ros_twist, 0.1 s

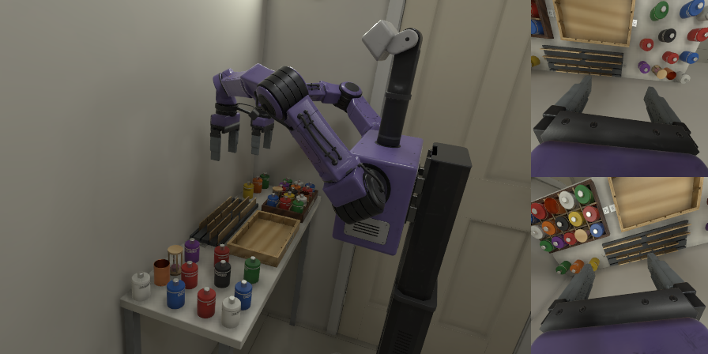R 511 -182 283, 0 0 -100, 0 100 0, 94. L 520 82 329, 0 0 -100, 0 100 0, 94. Base. Camera -29 1038 677, 36 -86 -36, -90 -42 9

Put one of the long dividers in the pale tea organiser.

right_twist: {linear: {x: -0.008, y: -0.008, z: -0.002}, angular: {x: 0.00, y: 0.00, z: 0.00}}
right_gripper: {position: 0.094}
left_twist: {linear: {x: 0.000, y: 0.000, z: 0.000}, angular: {x: 0.00, y: 0.00, z: 0.00}}
left_gripper: {position: 0.094}
cmd_vel: {linear: {x: 0.000, y: 0.000}, angular: {z: 0.22}}
